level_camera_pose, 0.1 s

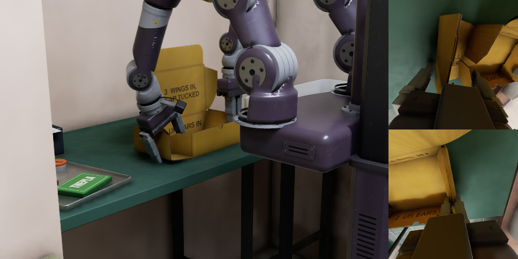R 111 382 1564, 1 100 0, 69 0 73, 13. L -73 409 1373, 28 91 30, 63 -41 66, 94. Base. Camera 443, 0 26 97, 100 1 0
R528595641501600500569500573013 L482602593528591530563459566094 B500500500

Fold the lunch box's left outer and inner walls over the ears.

R528596641501600500569500573009 L483601594529591530562458566094
